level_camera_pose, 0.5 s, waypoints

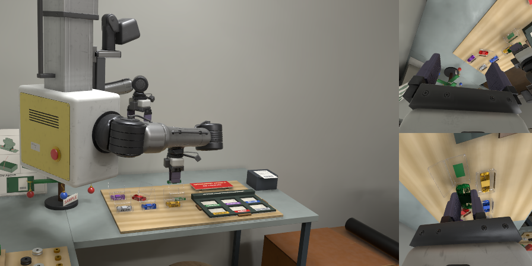R -68 620 1840, 2 100 1, 33 0 -94, 24. L -256 408 2017, 0 100 0, 79 0 -62, 94. Base. Camera 1493, 1 22 98, 100 -7 0
R483655710502600501533500406024 L436602754500600500579500438094 B500500500

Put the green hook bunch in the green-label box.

R488658715500600500536500407021
